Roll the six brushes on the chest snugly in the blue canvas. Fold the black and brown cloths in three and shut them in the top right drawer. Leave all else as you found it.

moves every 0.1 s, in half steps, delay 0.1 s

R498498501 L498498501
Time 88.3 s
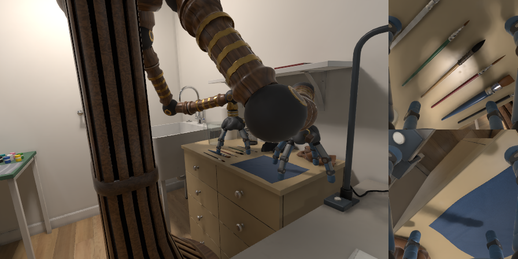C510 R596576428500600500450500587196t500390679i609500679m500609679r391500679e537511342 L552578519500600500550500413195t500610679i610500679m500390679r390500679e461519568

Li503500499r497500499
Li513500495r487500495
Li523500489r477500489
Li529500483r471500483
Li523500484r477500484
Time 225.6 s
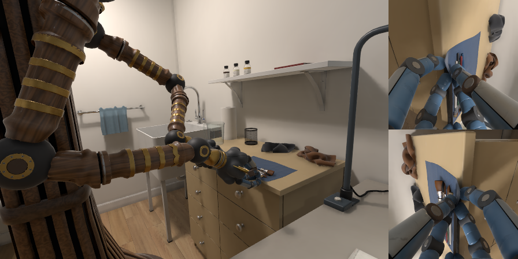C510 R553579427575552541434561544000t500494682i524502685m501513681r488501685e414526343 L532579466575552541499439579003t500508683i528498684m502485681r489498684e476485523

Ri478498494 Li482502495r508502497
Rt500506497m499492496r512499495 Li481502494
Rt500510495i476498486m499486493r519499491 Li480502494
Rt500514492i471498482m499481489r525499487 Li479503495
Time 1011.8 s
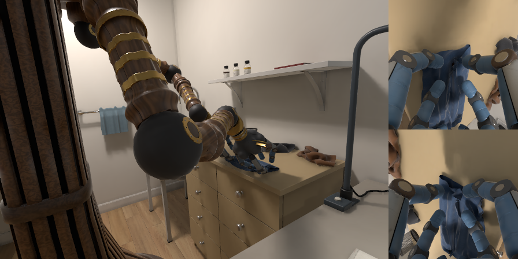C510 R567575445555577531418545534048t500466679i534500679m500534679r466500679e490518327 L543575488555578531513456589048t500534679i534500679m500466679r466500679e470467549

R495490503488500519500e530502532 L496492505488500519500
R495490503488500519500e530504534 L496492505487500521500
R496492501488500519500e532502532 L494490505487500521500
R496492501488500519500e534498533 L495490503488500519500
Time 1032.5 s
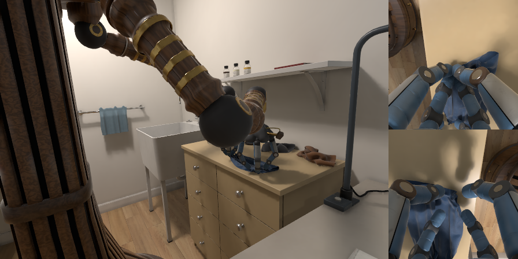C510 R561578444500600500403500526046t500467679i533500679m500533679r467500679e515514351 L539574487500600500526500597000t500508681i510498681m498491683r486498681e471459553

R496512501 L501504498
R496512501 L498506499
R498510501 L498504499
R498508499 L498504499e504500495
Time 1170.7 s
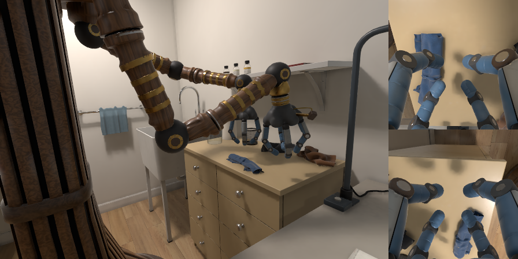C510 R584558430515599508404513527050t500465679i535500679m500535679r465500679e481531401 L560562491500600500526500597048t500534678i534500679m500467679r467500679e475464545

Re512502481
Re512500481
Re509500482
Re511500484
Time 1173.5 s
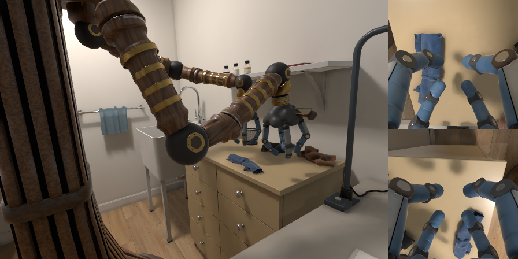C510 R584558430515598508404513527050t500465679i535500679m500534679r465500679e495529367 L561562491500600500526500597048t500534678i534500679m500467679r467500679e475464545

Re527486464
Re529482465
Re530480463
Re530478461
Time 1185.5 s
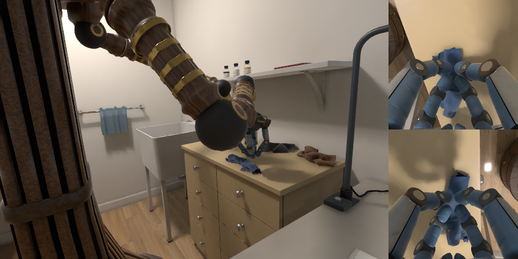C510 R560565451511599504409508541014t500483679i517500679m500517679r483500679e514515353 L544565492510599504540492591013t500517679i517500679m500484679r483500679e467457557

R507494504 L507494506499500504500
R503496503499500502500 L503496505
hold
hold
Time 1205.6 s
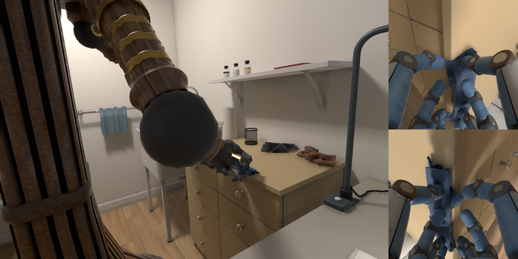C510 R543584449551576541414540532044t500468679i532500679m500532679r468500679e494511319 L526584480562576522516460590043t500532679i532500679m500469679r468500679e452487553

hold
Lr503496499
hold
hold
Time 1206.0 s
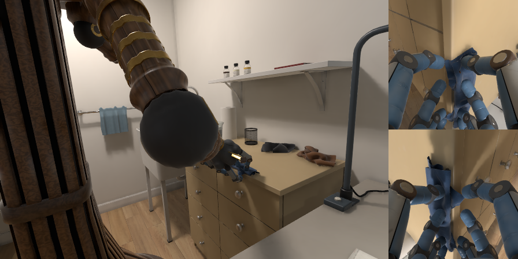C510 R543584449551576541414540532044t500468679i532500679m500532679r468500679e494511319 L526584480562576522516460590043t500532679i532500679m500469679r468500679e452487553

hold
hold
hold
hold
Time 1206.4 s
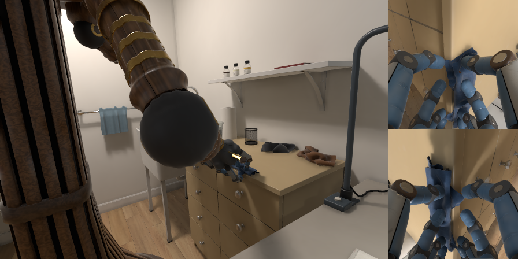C510 R543584449551576541414540532044t500468679i532500679m500532679r468500679e494511319 L526584480562576522516460590043t500532679i532500679m500469679r468500679e452487553

hold
hold
hold
hold
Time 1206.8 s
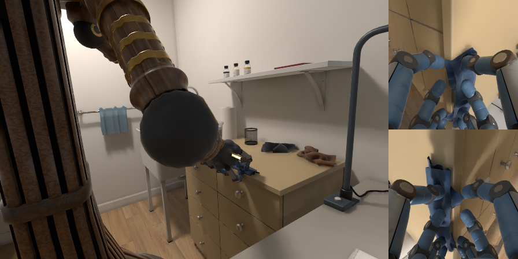C510 R543584449551576541414540532044t500468679i532500679m500532679r468500679e494511319 L526584480562576522516460590043t500532679i532500679m500469679r468500679e452487553

hold
hold
hold
hold
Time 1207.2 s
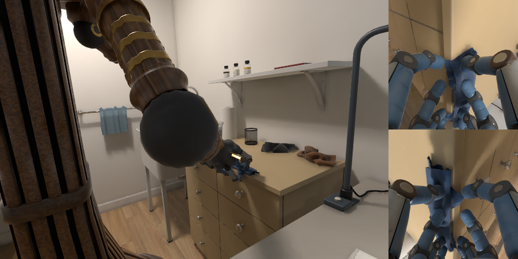C510 R543584449551576541414540532044t500468679i532500679m500532679r468500679e494511319 L526584480562576522516460590043t500532679i532500679m500469679r468500679e452487553

hold
hold
hold
hold
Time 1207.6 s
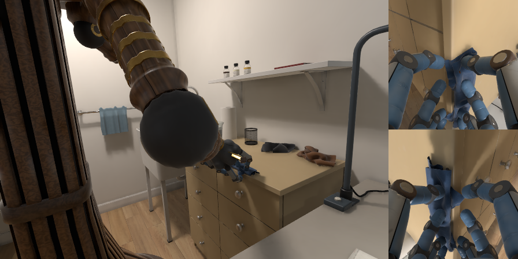C510 R543584449551576541414540532044t500468679i532500679m500532679r468500679e494511319 L526584480562576522516460590043t500532679i532500679m500469679r468500679e452487553

hold
hold
hold
hold
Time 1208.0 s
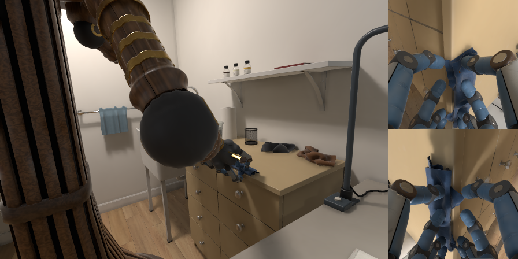C510 R543584449551576541414540532044t500468679i532500679m500532679r468500679e494511319 L526584480562576522516460590043t500532679i532500679m500469679r468500679e452487553

hold
hold
hold
hold
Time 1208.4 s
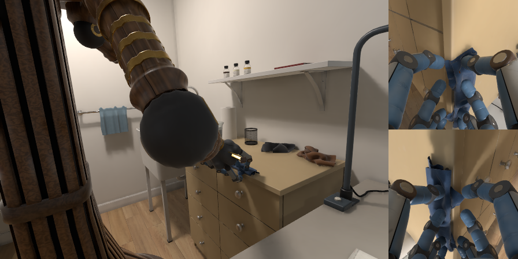C510 R543584449551576541414540532044t500468679i532500679m500532679r468500679e494511319 L526584480562576522516460590043t500532679i532500679m500469679r468500679e452487553

hold
hold
hold
hold
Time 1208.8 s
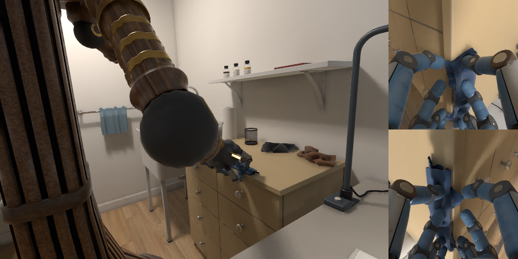C510 R543584449551576541414540532044t500468679i532500679m500532679r468500679e494511319 L526584480562576522516460590043t500532679i532500679m500469679r468500679e452487553

hold
hold
hold
hold
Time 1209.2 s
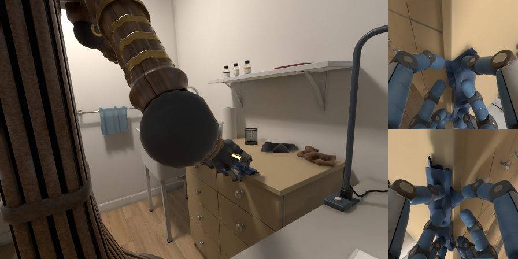C510 R543584449551576541414540532044t500468679i532500679m500532679r468500679e494511319 L526584480562576522516460590043t500532679i532500679m500469679r468500679e452487553

hold
hold
hold
Rt500501500
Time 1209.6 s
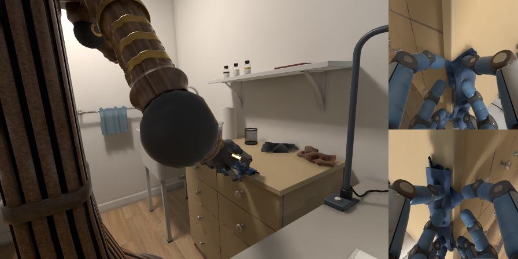C510 R543584449551576541414540532044t500468679i532500679m500532679r468500679e494511319 L526584480562576522516460590043t500532679i532500679m500469679r468500679e452487553

hold
hold
hold
hold
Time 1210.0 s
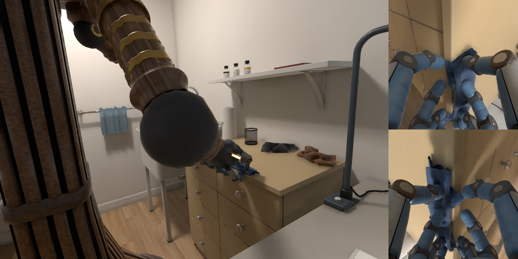C510 R543584449551576541414540532044t500468679i532500679m500532679r468500679e494511319 L526584480562576522516460590043t500532679i532500679m500469679r468500679e452487553

Rt500502499
hold
hold
hold
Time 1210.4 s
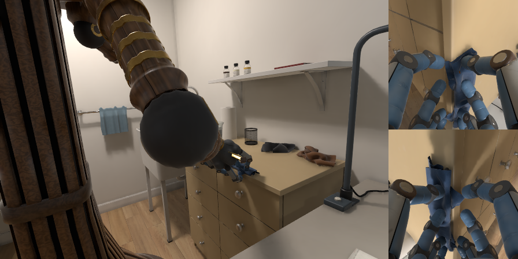C510 R543584449551576541414540532044t500468679i532500679m500532679r468500679e495511319 L526584480562576522516460590043t500532679i532500679m500469679r468500679e452487553

Lr504497499
hold
hold
hold
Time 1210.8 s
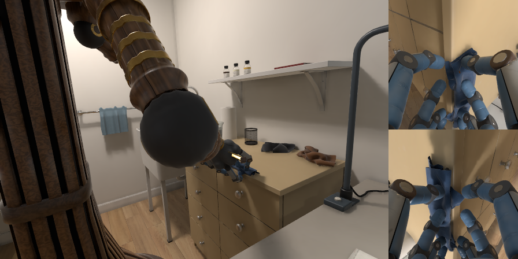C510 R543584449551576541414540532044t500468679i532500679m500532679r468500679e495511319 L526584480562576522516460590043t500532679i532500679m500469679r468500679e452487553

hold
hold
hold
Rt500502500
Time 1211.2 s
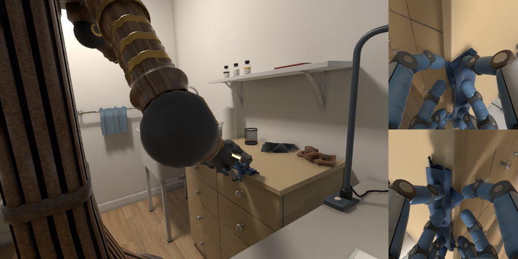C510 R543584449551576541414540532044t500468679i532500679m500532679r468500679e495511319 L526584480562576522516460590043t500532679i532500679m500469679r468500679e452487553

hold
hold
hold
hold
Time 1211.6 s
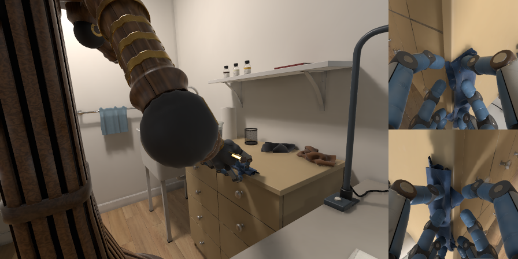C510 R543584449551576541414540532044t500468679i532500679m500532679r468500679e494511319 L526584480562576522516460590043t500532679i532500679m500469679r468500679e452487553

hold
Rt500503499
hold
hold
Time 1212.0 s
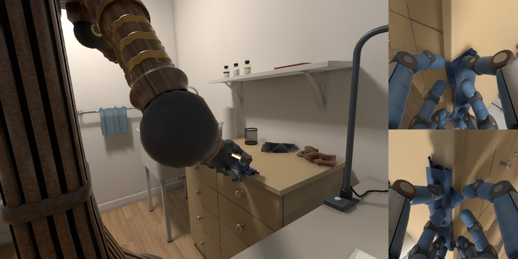C510 R543584449551576541414540532044t500468679i532500679m500532679r468500679e494511319 L526584480562576522516460590043t500532679i532500679m500469679r468500679e452487553

Lr503497500
hold
hold
hold
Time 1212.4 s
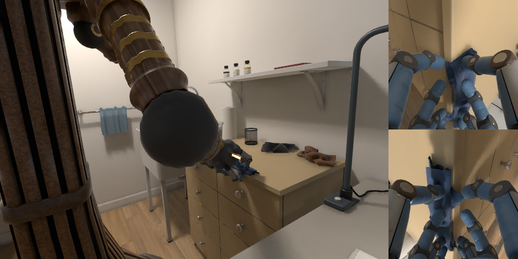C510 R543584449551576541414540532044t500468679i532500679m500532679r468500679e494511319 L526584480562576522516460590043t500532679i532500679m500469679r468500679e452487553

hold
Lr503496499
hold
hold
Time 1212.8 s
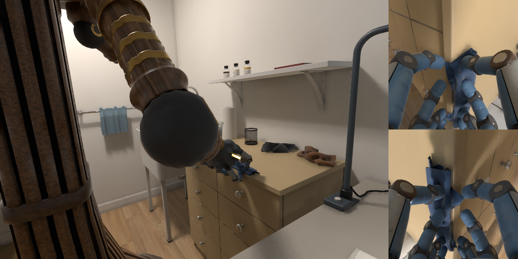C510 R543584449551576541414540532044t500468679i532500679m500532679r468500679e494511319 L526584480562576522516460590043t500532679i532500679m500469679r468500679e452487553

Lr503496498
hold
Rt500502499
Lr503497499
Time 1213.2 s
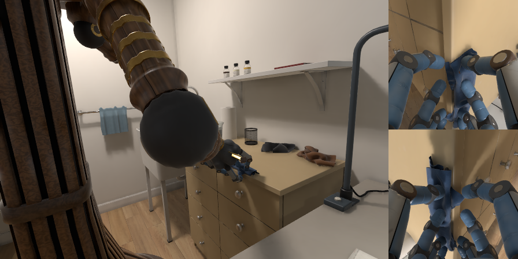C510 R543584449551576541414540532044t500468679i532500679m500532679r468500679e494511319 L526584480562576522516460590043t500532679i532500679m500469679r468500678e452487553

hold
hold
Lr503497500
hold
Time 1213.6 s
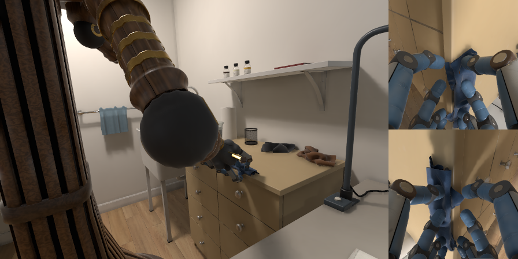C510 R543584449551576541414540532044t500468679i532500679m500532679r468500679e494511319 L526584480562576522516460590043t500532679i532500679m500469679r468500678e452487553

R498502499 L498500501
R498496499 L498494501
R498490499 L498490499
R498486501e500500500 L498486499
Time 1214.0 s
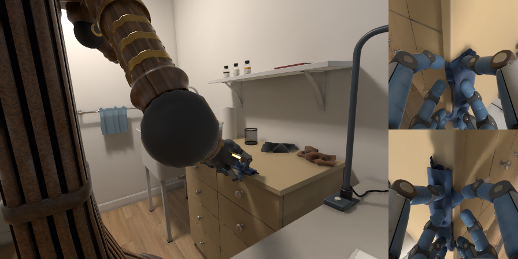C510 R543583449550576541414540532043t500470678i532500679m500532679r468500679e495511319 L526583480561576522516460590043t500532679i532500679m500469679r470498679e452486553

R498486501t500500501e498502501 L498488501r501500499
Rt500499501 Lr499502500
Lr498503500
Rt500499500 L498498499
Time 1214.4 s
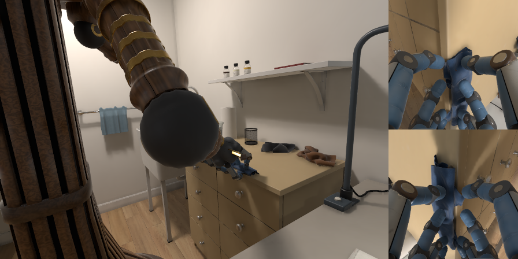C510 R543581449550576541414539532043t500469679i532500679m500532679r468500679e494511318 L526581480561576523516460590043t500532679i532500679m500469679r470499678e452485554

Lr498501501
R498500499499500498500t500503500i498500500m500498500r503500500 L498498499500498500500t500498500i497500500m500503500r502500501
R499498498497504495500t500505500i495500500m500496500r505500500e503502505 L496498501504496499500t500496500i495500500m500505500r504500500
R499498496498508491500t500504500m500496500e504504507 L493498502509492496500t500496500
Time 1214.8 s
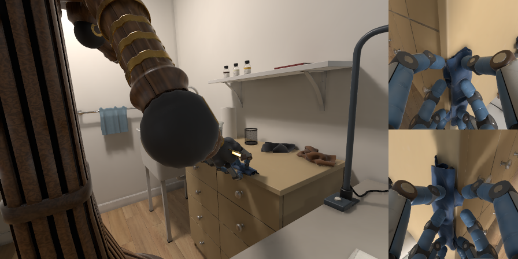C510 R543581449553575539415542533038t500472679i530500679m500529679r471500679e495511319 L526581480561575526514458590038t500529679i529500679m500472679r471500679e453486553

R499498496499508489500i498500499m500498499r502500499e504506509 L491498504510490495500t500498499i496500498m500504498r505500498
R499498496499508489500t500505498i494500497m500494497r506500497e501508511 L491498504510490495500t500499500i498500500m500501500r501500500
R499496496497510489500t500500499i499500500m500499500r501500500 L491498504511490497500t500498500i497500499m500503499r503500499
R499498496497510489500t500499500 L493498502509492496500t500495498i493500497m500507497r506500497
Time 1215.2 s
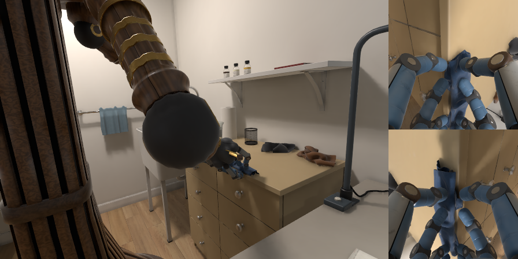C510 R544581447560572535421548538030t500476678i526500677m500525677r475500677e494513320 L525581481561572534507452587033t500527678i526500678m500474678r474500678e454490548

R499504498 L496502501505496497500t500500501i500500501m500499501r499500501
R499508502m500500501 L498508501502498501500t500501501
R499510502499500502500 L498512501i504500502
R499510502 L499510502499500502500
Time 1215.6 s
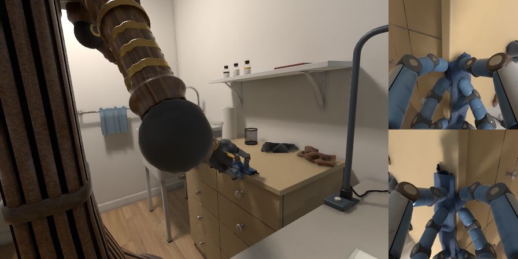C510 R544582447562571533423550539034t500473679i527500678m500527679r473500679e493514322 L524582481560571537505450586033t500526679i526500679m500474679r473500679e454492546

R500506500498500501500 L499506502
R501502502 L501504502r501499500
R503500503 L501504502
R501502502 L501504502r502498499
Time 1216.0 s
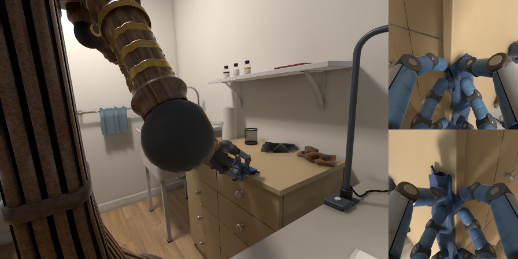C510 R544583448562572533422550538034t500473679i527500678m501527679r473500679e494514322 L525583481560571537505450587034t500527679i527500679m500473679r471502679e454492546

Lr503497499
hold
R502500501r500501500 Lr504496499
Rm499500500
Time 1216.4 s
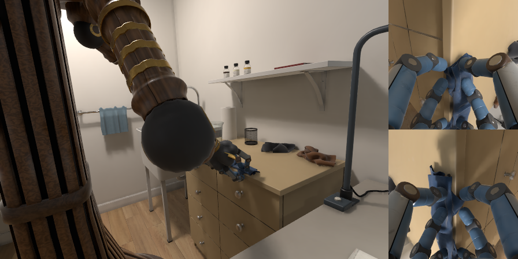C510 R545584448562572533422549538034t500473679i527500678m501527679r473499679e494514323 L525583481560571537505450587034t500527679i527500679m500473679r471502679e454492546

Lr505495499
Rt500500501m498500500r500502501
Lr505494498
Lr506494498
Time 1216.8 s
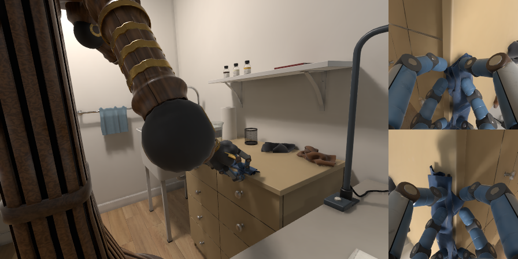C510 R545583448562572533422549538035t500473679i527500678m501527679r473500680e494514323 L525583481560571537505450587034t500527679i527500679m500473679r471501680e454492546

R504500501499502502500t500494500i505500500m498505500r494502500 L499502504499500504500t500505500i505500500m500494499r500494498
R506500502495502509500m498506500 L500502508495500509500t500506500i506500500m500493499r499494498
R510498501492500512500t500494499m497506500r494501499 L502502509492500512500m500495500r498494498
R510496503492500514500t500497500m498504501r496501500 L504500509492500514500
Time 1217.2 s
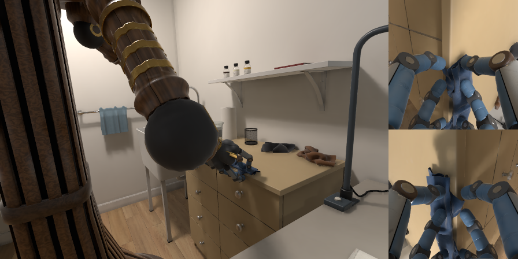C510 R546584447557577530419545537047t500467679i532500678m500533679r468501679e496514324 L526583483556575534508454588045t500532679i532500679m500467679r467498678e454490548

R506496502495500511500t500499500 L502500509494500513500r501496499
Rt500501500i499500500m499501500r499500500 Lr502498499
Rt500504498i495500498m500494498r506499498 Lm500501500
Rt500505498i493499497m500492497r508499497
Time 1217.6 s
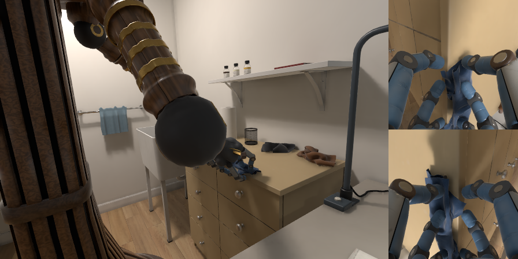C510 R546583447554579529417543536047t500468678i532501679m500534679r467501678e498513325 L526583483553578533510456589046t500533679i533500679m500467679r467498678e454489550

Lr503499500
R502498501499502502500i495499498 L497502503499500502500t500504500i504500500m500497500r499500500
R506498502496502505500t500499500i499499499m499498499r499500500 L498502506496500507500t500505500i505500500m499495500r497500501
R508498500493500508500t500494501i505499501m499504500r494500501 L502502509495500511500m500495500r496500500
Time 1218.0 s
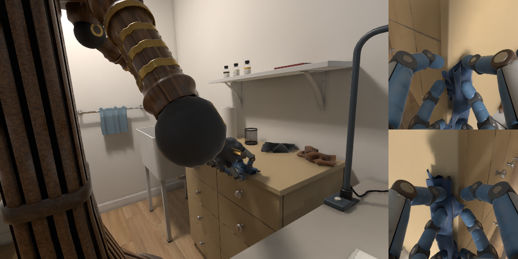C510 R546583448551582527416541536040t500471677i529501677m502531678r472500676e499513326 L526583484551580531511458590053t500537679i536500679m500464679r464499679e453488551

R510498501493500510500t500492502i508499502m498506501r490500503e511500514 L504500509494500513500m500498500
R510498501495500511500i508499502m498506501r491501502e509502513 L502500509494500513500
Rt500495501i507499501m498505501r493501502
Ri504499501r495501501 Lr500500501
